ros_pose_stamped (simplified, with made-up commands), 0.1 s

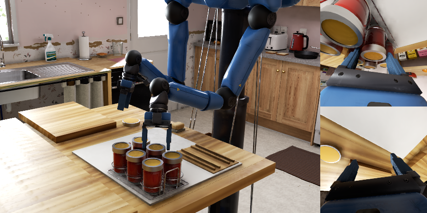R 399 -273 147, 27 -5 -96, 84 50 21, 94. L 604 82 118, 44 29 -85, -54 84 0, 76. Base. Camera 1599 868 669, -75 -58 -30, -62 79 1
right_pose: {position: {x: 0.3992, y: -0.2734, z: 0.1470}, orientation: {x: 0.496, y: 0.858, z: 0.045, w: 0.129}}
right_gripper: {position: 0.0940}
left_pose: {position: {x: 0.6041, y: 0.0822, z: 0.1177}, orientation: {x: -0.273, y: 0.923, z: 0.079, w: 0.261}}
left_gripper: {position: 0.0762}
base: {forward: 0.0000, left: 0.0000, turn_left: 0.000}

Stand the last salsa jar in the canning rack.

right_pose: {position: {x: 0.3992, y: -0.2735, z: 0.1474}, orientation: {x: 0.496, y: 0.858, z: 0.045, w: 0.129}}
left_pose: {position: {x: 0.5946, y: 0.0747, z: 0.1434}, orientation: {x: -0.250, y: 0.926, z: 0.074, w: 0.272}}
base: {forward: 0.0001, left: 0.0000, turn_left: 0.000}
